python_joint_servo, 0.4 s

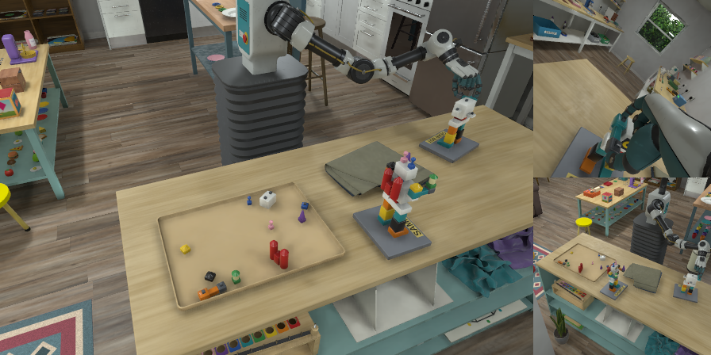R joints 53 20 56 -31 -82 60, 602 -541 209, 8 -23 -97, 24 -94 24, 39, tips 16 12 124, 16 88 125, 6 45 62, -11 42 56, -22 42 51. Torso joints 349. Base. Camera -594 -1459 833, 30 73 -62, 92 -38 -1
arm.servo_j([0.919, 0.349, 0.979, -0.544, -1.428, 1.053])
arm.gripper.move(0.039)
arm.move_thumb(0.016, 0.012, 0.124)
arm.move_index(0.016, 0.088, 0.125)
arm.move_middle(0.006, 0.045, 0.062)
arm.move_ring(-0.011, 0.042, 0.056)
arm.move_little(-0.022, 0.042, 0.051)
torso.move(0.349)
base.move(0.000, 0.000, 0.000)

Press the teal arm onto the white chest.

arm.servo_j([0.910, 0.349, 0.946, -0.526, -1.416, 1.066])
arm.gripper.move(0.024)
arm.move_thumb(0.017, 0.030, 0.122)
arm.move_index(0.017, 0.065, 0.124)
arm.move_ring(-0.011, 0.043, 0.056)
